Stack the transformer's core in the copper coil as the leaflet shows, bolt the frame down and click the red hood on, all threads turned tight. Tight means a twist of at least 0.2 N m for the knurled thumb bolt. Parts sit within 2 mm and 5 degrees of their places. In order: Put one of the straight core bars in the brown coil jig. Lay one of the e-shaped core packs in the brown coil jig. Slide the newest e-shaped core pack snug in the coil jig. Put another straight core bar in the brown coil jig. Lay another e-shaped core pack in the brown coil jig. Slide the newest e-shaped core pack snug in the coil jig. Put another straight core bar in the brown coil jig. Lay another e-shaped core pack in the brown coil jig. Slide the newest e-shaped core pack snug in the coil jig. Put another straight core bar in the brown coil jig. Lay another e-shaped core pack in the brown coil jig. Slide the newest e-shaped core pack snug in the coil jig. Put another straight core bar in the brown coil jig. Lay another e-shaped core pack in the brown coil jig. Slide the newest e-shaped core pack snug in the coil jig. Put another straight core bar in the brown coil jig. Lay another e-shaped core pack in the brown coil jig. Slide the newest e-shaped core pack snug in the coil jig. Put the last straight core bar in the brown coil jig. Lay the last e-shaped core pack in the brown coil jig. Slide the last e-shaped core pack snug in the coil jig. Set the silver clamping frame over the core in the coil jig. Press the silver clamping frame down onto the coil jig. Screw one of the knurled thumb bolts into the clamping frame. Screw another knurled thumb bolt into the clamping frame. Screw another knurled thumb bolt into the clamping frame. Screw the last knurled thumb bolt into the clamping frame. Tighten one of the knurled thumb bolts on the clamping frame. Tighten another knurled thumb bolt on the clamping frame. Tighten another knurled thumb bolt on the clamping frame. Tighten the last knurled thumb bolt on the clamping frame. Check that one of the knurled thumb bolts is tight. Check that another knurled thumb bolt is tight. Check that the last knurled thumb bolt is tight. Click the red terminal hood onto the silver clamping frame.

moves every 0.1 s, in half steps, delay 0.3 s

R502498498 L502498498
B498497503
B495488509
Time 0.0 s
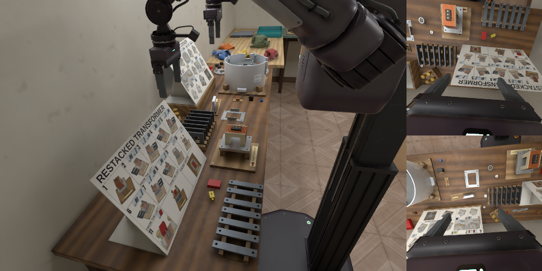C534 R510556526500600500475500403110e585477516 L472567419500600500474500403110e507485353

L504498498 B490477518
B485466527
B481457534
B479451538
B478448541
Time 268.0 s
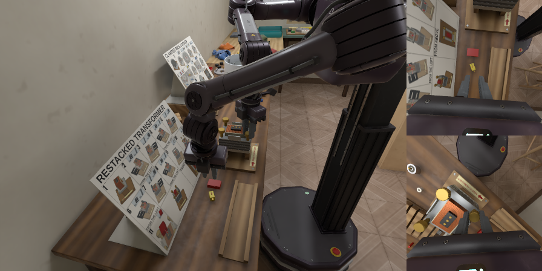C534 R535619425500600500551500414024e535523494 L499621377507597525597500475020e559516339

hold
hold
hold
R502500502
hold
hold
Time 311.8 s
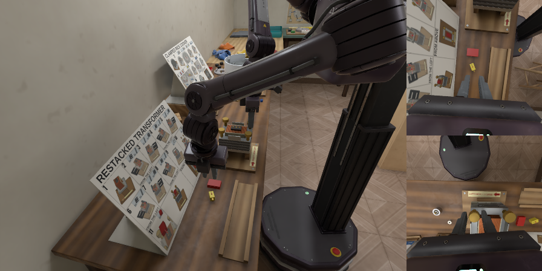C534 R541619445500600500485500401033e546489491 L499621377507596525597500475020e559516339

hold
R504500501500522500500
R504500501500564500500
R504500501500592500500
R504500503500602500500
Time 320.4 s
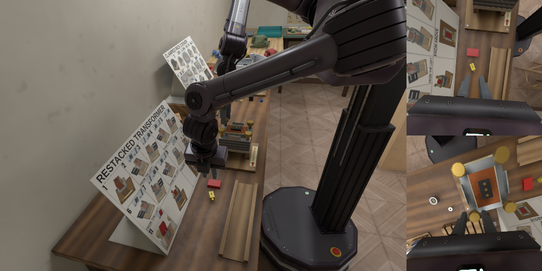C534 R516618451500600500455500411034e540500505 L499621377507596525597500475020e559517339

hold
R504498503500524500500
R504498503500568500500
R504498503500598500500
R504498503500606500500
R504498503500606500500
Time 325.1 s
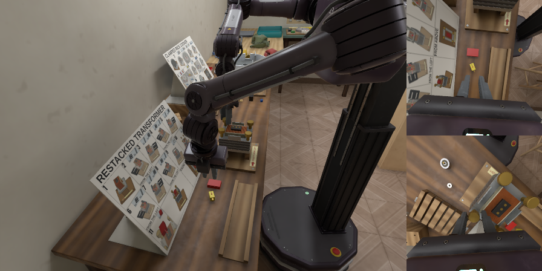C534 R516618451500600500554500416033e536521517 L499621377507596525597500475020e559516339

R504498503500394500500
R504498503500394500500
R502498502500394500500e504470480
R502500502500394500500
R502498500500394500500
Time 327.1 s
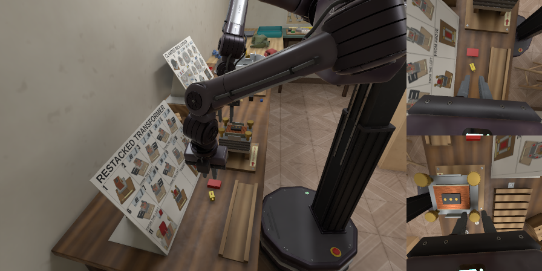C534 R516618451500600500400500509033e538503507 L499621377507596525597500475020e559516339

R502500502500394500500
R502500502500418500500
R504498503500460500500
R504498503
hold
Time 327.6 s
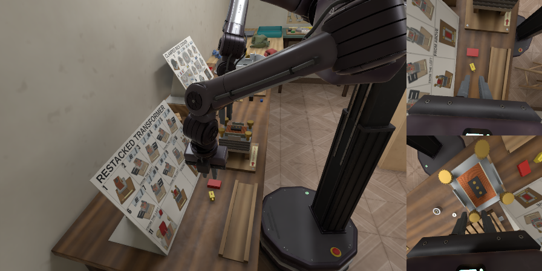C534 R516618451500600500440500420033e539502506 L499621377507597525597500475020e559516339

hold
hold
R502498502500500500484
hold
hold
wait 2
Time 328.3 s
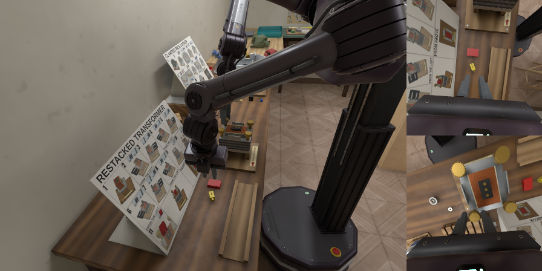C534 R516618451500600500455500411033e539500505 L499621377507596525597500475020e559516339

hold
R504500503500508500500
R504500503500546500500
R504500503500586500500
R504500503500602500500
R504500503500606500500
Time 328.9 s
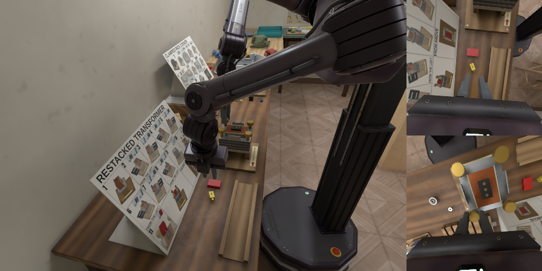C534 R516618451500600500453500412024e539500505 L499621377507596525597500475020e559516339

R504500503500606500500
R504500503500606500500
R504500503500606500500
R504500503498608500500
R504500503498608500500
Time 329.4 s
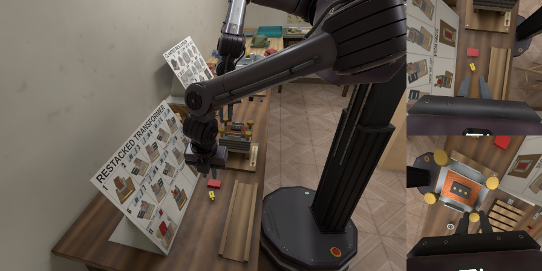C534 R516618451500600500401500484024e537508511 L499621377507596525597500475020e559516339

R504500503500606500500
R504500503500606500500
R504500503500606500500
R504500503500606500500e498514498
R504500503498606500500e499498494
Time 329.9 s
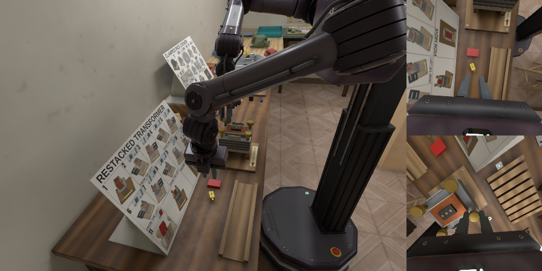C534 R516618451500600500434500576024e536518516 L499621377507596525597500475020e559516339

R504500503498606500500e500498498
R504500503500606500500e499504494
R504500503500606500500e499500494
R504500503498606500500e499502494
R504500503498608500500e500502498
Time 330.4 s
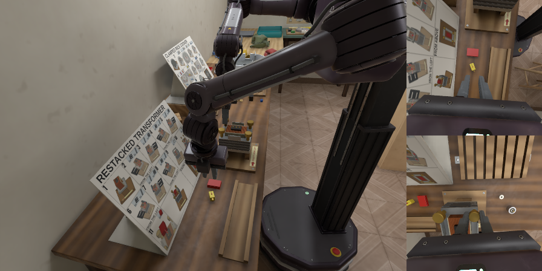C534 R516618451499600500529500596024e536520517 L499621377507597525597500475020e559516339

R504500503498608500500e500504500
R504500503500606500500e499510496
R504500503500606500500e499500496
R504500503500606500500e499504496
R504500503500606500500e499502496
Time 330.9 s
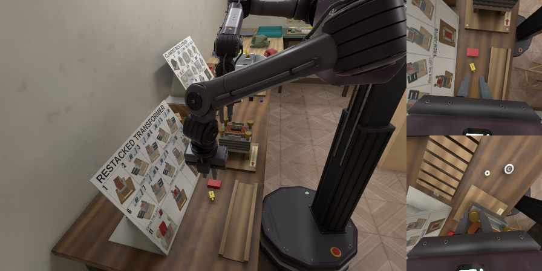C534 R516618451500600500597500525024e536521517 L500621377507596525597500474020e559516339

R504500503498606500500e500502498
R504500503498606500500e500500498
R504500503500606500500
R504500503500600500500e498520498
R504500503500562500500
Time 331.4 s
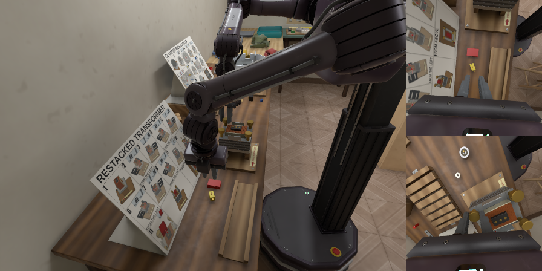C534 R516618451500600500573500431024e536521517 L499621377507597525597500474020e559516339

R504500503500522500500
hold
hold
R504500503498498500510
hold
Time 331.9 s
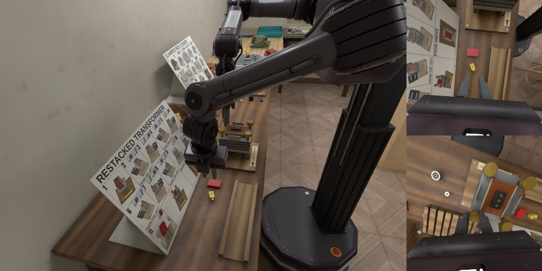C534 R516618451499600500513500401024e536523517 L499621377507596525597500475020e559516339

R504500503500500500500
hold
hold
hold
R500498500500492500500
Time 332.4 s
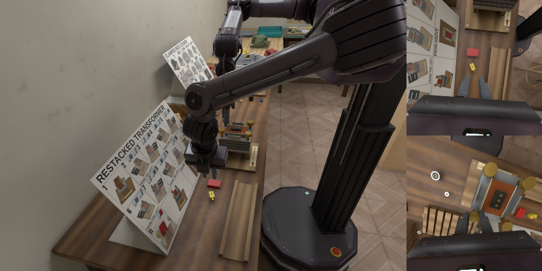C534 R516618451500600500513500401027e536523518 L499621377507596525597500475020e559516339

R502498500500454500500
R502498502500414500500
R502498502500398500500e500472490
R502498502500394500500
R502498500500394500500e501468484
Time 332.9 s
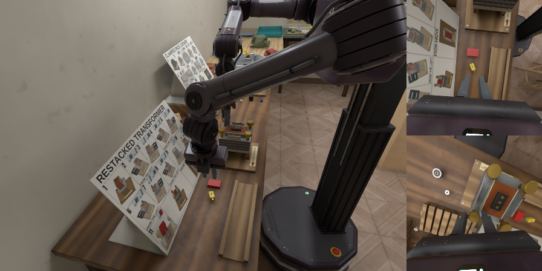C534 R516619451500600500528500404034e536523517 L499621377507596525597500475020e559516339

R502498500500394500500
R502498502500394500500
R504498503500394500500e503472484
R504498503498394500500
R502498502498394502500
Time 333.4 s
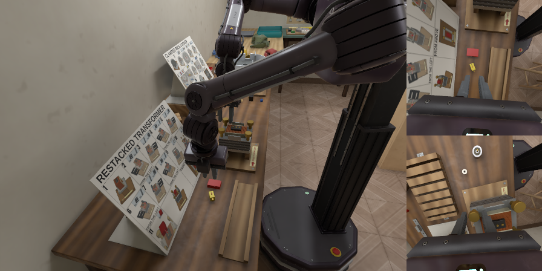C534 R516619451500600500596500471034e536515514 L499621377507596525597500475020e559516339

R502498502500394502500e506468479
R502498502500394500500
R502498500500394500500
R502498500500394502500e503490486
R504500503500394502500e498506498
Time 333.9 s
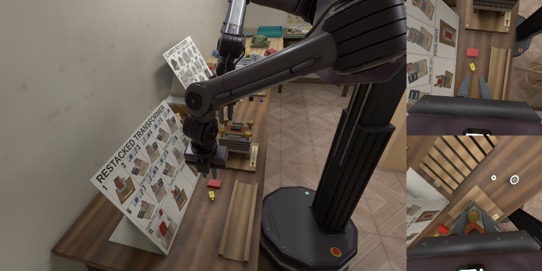C534 R516618451500600500575500566034e538506510 L499621378507597525597500475020e559516339

R502500502500394500500e498504498
R502498502500394500500e499502496
R502498502500394500500e498502498
R502498502500394500500e498504498
R502498502500394500500e498504498
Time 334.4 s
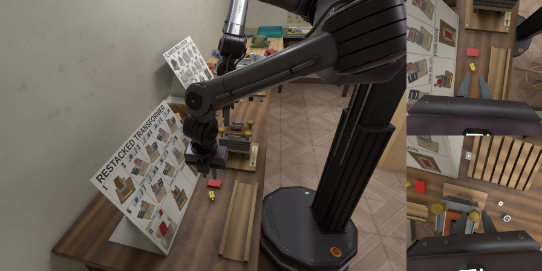C534 R516619451500600500483500599034e538503507 L499621377507597525597500475020e559516339

R502498502500394500500e498506498
R504500503500394500500e501498496
R504500503500394500500e500500500
R502498500500392500500e499502496
R502498500500394500500e499502496
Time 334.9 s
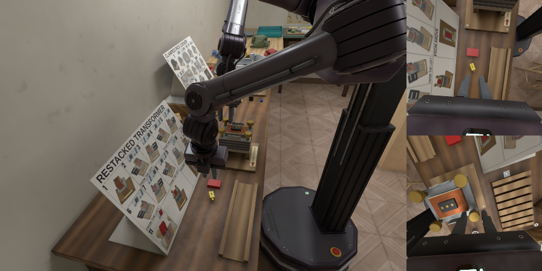C534 R516618451500600500407500538034e538503507 L499621377507596525597500475020e559516339

R502498502500394500500e498504500
R502500502498394500500
R502500502498400500500
R504498503500438500500
hold
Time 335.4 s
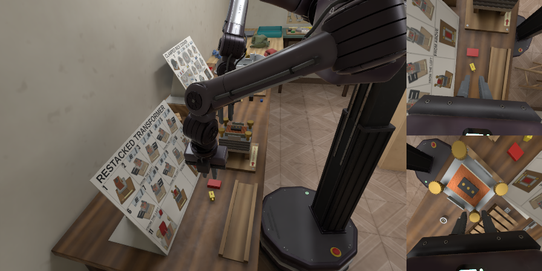C534 R516618451500600500419500441034e538503507 L499621377507596525597500475020e559516339

R502498500500498500500
hold
R502500502500500500483
hold
hold
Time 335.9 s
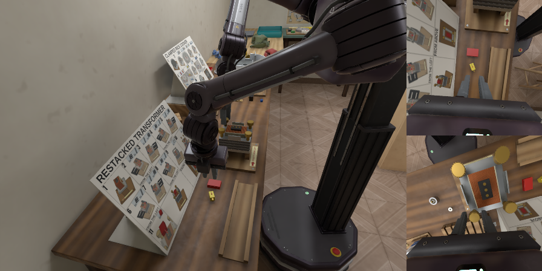C534 R516618451500600500455500411034e539500505 L499621377507596525597500475020e559516339

hold
hold
hold
R504498503500508502500
R504498503500546500500
R504498503500586500500
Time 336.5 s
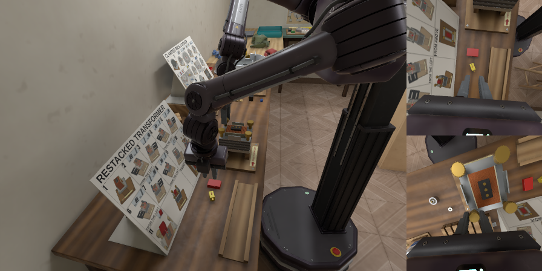C534 R516619451500600500455500411024e539500505 L499621377507596525597500475020e559516339

R504498503500602500500
R504498503498606500500
R504498503498606500500
R504498503500606500500
R504498503500606500500
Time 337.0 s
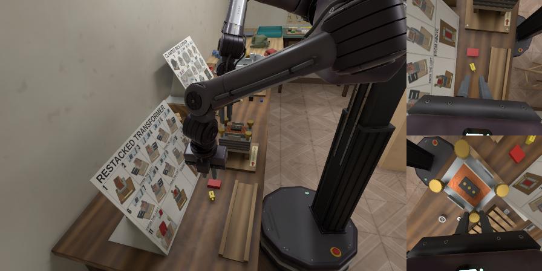C534 R516619451500600500411500455024e538504508 L499621377507596525597500475020e559516339

R504498503500608500500
R504498503500606500500
R504498503500606500500
R504498503500606500500e498524510
R504498503500606500500
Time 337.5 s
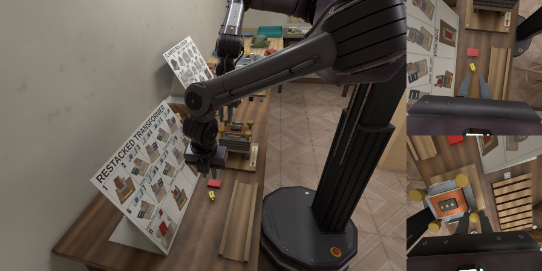C534 R516619451500600500415500553024e536514514 L499621377507596525597500475020e559516339

R504498503500606500500e499522508
R504498503498606500500e500508502
R504498503498606500500e500500500
R504498503500606500500e499500494
R504498503500606500500
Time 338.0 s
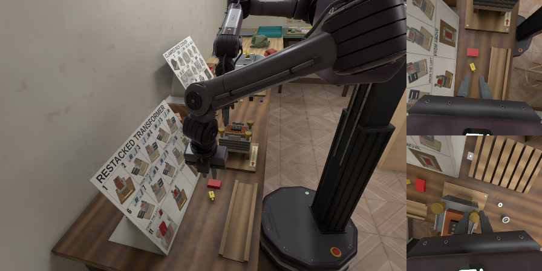C534 R516619451500600500499500600024e536521517 L499621377507596525597500475020e559516339

R504498503500606500500e499502494
R504498503500606500500e499498494
R504498501500606500500e499494494
R504498501500608500500
R504498501500606500500e499500496
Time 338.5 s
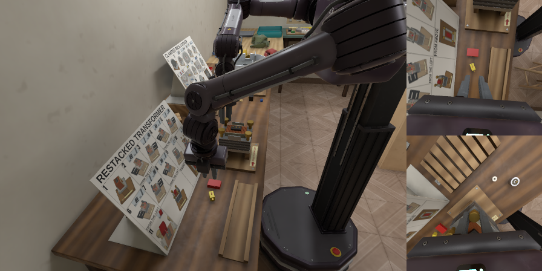C534 R516619451500600500585500553024e536521517 L499621377507596525597500475020e559516339

R504498501498606500500e500500498
R504498503498606500500e500494498
R504498503500608500500
R504498503500606500500e499506496
R504498503500606500500e499502494
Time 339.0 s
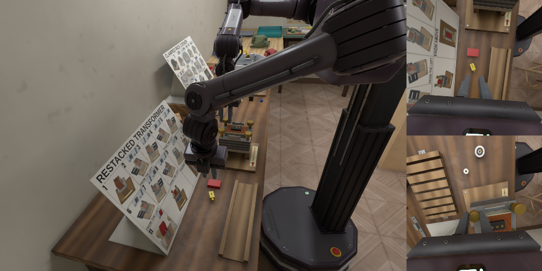C534 R516619451500600500590500456024e536521517 L499621377507597525597500475020e559516339

R504498503500598500500
R504498503498562500500
hold
R502498502500504500500
hold
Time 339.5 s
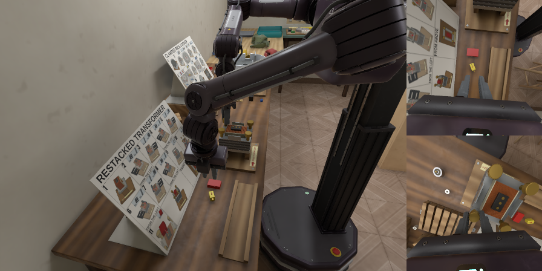C534 R516619451500600500517500401024e536523517 L499621377507596525597500475020e559516339

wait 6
R501498504500500500510
hold
hold
hold
hold
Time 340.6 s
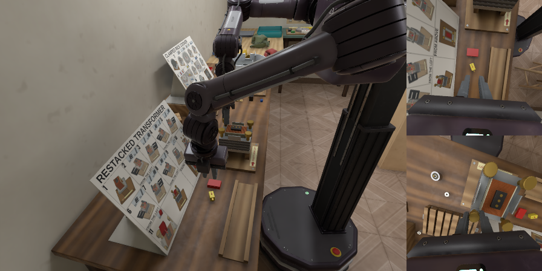C534 R516619451500600500513500401024e536524518 L499621377507596525597500475020e559516339

hold
R504498501500474500500
R504498501500432500500e499478492
R502498500500404500500
R502498500500396500500
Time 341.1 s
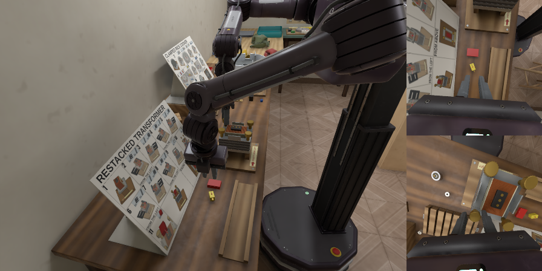C534 R516619452500600500513500401034e536523518 L499621378507597525597500474020e559516339

R502498502500394500500e501472486
R502500502500394500500
R502498502500394500500
R504498503498392500500e503470484
R504498503498394500500
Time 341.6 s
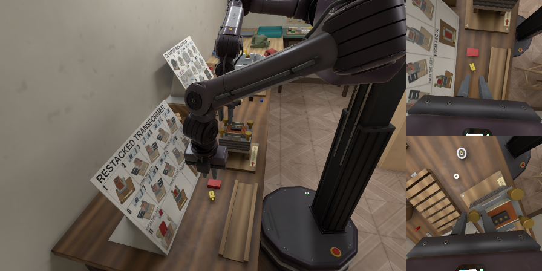C534 R516619451500600500583500444034e536517515 L499621377507596525597500475020e559516339

R502498502500394502500
R502500500500394502500e506468477
R502498502500394500500
R504498503500394500500
R502498502500394500500e502492490
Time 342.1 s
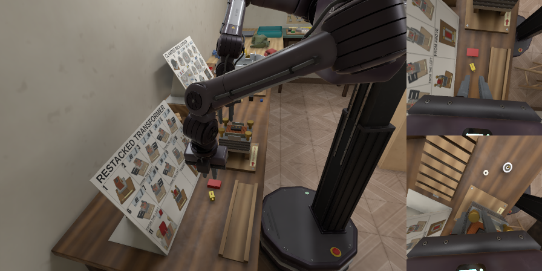C534 R516619451500600500591500541034e537509511 L499621377507597525597500475020e559516339

R502498502500394500500e498504500
R502498502500394500500
R502500502500394502500e499502496
R502498500498394502500e497512506
R504498503500394500500e498506500
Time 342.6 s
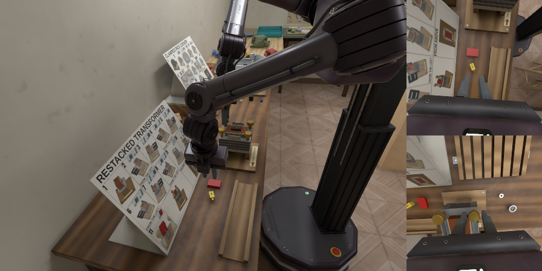C534 R516619451500600500514500599034e538503508 L500621377507596525597500475020e559516339

R502498502500394500500e499502496
R502500500500394500500e499502496
R502500502500394500500e499504496
R502498502500394500500e498506498
R502498502500394500500e500500500
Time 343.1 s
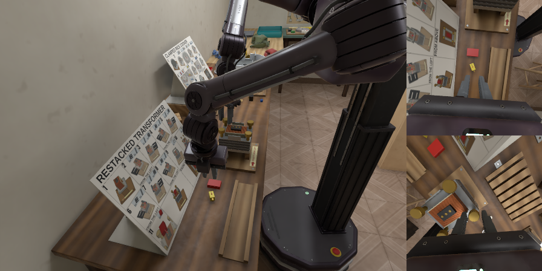C534 R516619451500600500423500564034e538503507 L499621377507596525597500475020e559516339

R504498503500394500500e500498498
R504498503500392500500e498502498
R502500502500394500500
R502500502500394500500
R502498500500418500500
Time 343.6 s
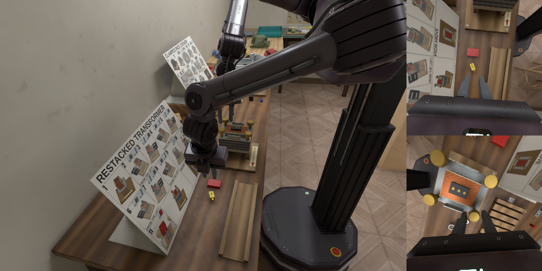C534 R516619451500600500405500469034e539503507 L499621377507596525597500475020e559516339

R502498500500462500500
R504498503500490500500
hold
hold
R502500502500502500483
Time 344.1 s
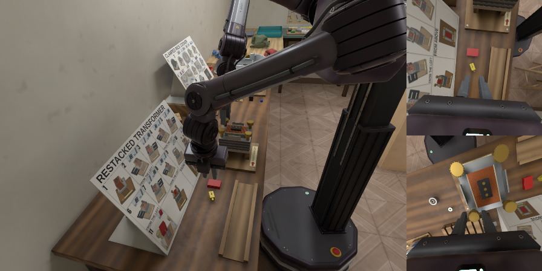C534 R516619451500600500455500411034e540499504 L500621377507596525597500475020e559516339

hold
hold
hold
hold
hold
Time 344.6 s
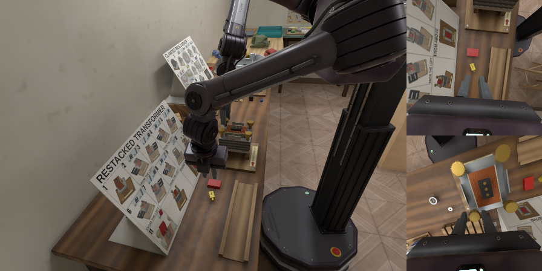C534 R516619451500600500455500411034e540499504 L499621377507597525597500474020e558516339

hold
hold
R504498503500524500500
R504498503500566500500
R504498503500596500500
R504498503498606500500
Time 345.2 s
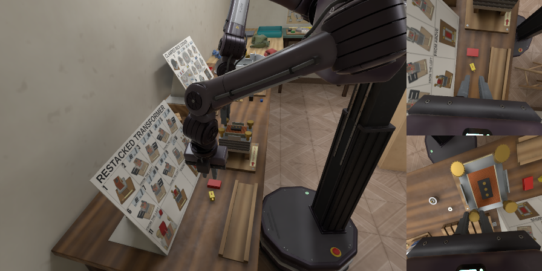C534 R516619451500600500453500412024e540499504 L499621377507596525597500475020e559516339

R504498503498606500500
R502498502500606500500
R502498502500606500500
R502498502500606500500
R502498502500606500500
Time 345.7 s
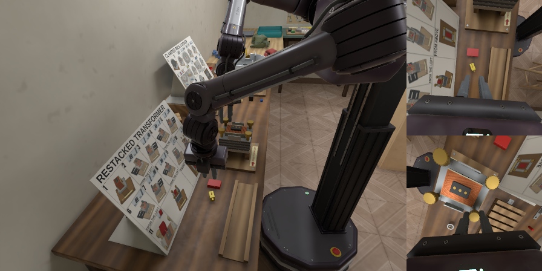C534 R516619451500600500401500484024e538507510 L499621377507596525597500475020e559516339

R502498502500606500500
R502498502500606500500
R502498502500608500500
R502498502500608500500e499526508
R502498502500606500500
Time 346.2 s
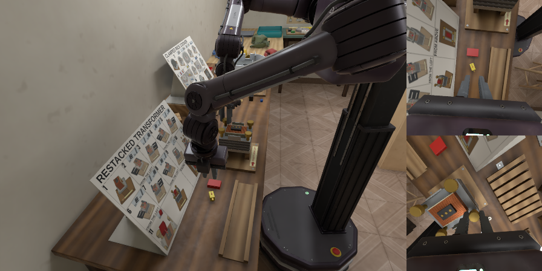C534 R516619451500600500434500575024e536516515 L499621377507596525597500475020e559516339

R502498502500606500500e500502502
R501498504500606500500
R501498504500606500500e499496494
R501498504500606500500
R501498504500606500500e499494492
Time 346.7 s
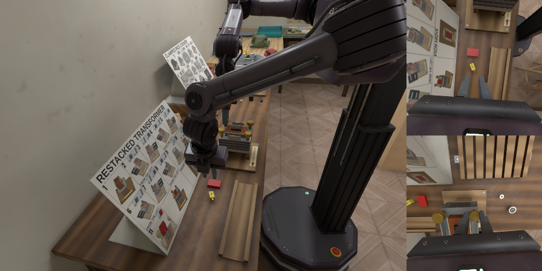C534 R516619451500600500529500596024e536521517 L499621377507596525597500474020e559516339

R501498504500606500500
R501498504500606500500e499496492
R501498504500608500500
R501498504500606500500e499496492
R503498505500606500500e499496492
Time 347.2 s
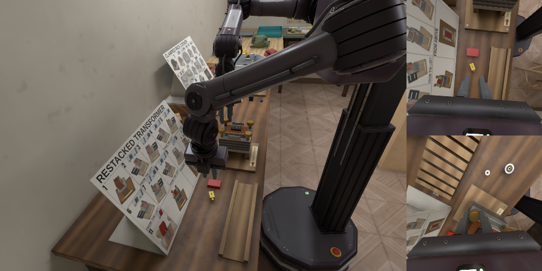C534 R516619451500600499597500525024e536522517 L500621377507596525597500475020e558516339

R503498505500606500500e499496492
R503498505500606500500
R503498505500606498500e500522502
R503498505500606498500
R503498505500582500500
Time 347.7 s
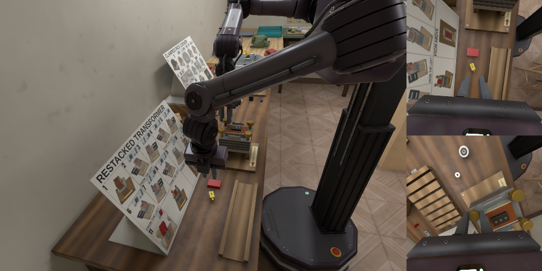C534 R516619451499600500573500431024e536521517 L499621377507596525597500475020e558516339

R503498505500540500500
hold
hold
R504498503500500500510
hold
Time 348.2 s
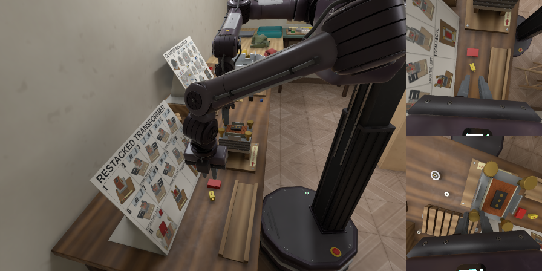C534 R516619451500600500513500401024e536526518 L499621377507596525597500475020e559516339

hold
R503498505500498500500
hold
hold
R504500501500492500500e499494492
R502500498500454500500e498484489
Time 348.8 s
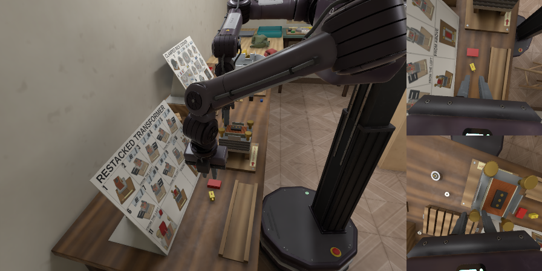C534 R516619452500600500513500401034e536526518 L499621377507596525597500474020e559516339

R502498500500414500500
R504498503500398500500
R504498503500394500500e500470490
R502498500500392500500
R502498500500394500500
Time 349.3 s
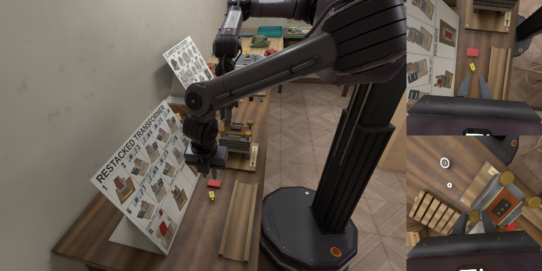C534 R516619451500600500554500416034e536523517 L499621377507596525597500475020e559516339

R502498502500394500500e501474484
R502498502500394500500
R504500503500394500500
R504500503498394500500e504470480
R502498502498394500500
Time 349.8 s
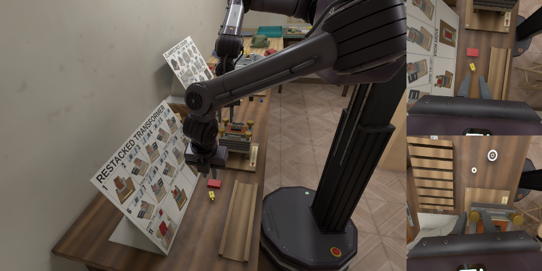C534 R516619451500600500600500501034e536515514 L499621377507596525597500475020e559516339

R502496502500394502500
R502498502500394502500
R502500502500394500500
R502498502500394500500e503486484
R502498500500394500500e501496494
